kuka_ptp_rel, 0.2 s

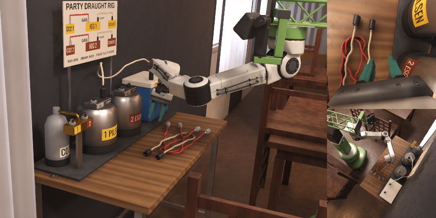R joints -34 73 84 95 -57 -99 30, 841 -93 137, 22 18 -96, 97 2 23, 38. Torso joints 424. Camera 591 1581 696, 12 -95 -29, -99 -14 6

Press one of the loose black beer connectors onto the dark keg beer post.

PTP_REL {A1 -1.17, A2 1.84, A3 5.21, A4 -0.99, A5 1.23, A6 -2.60, A7 8.06}
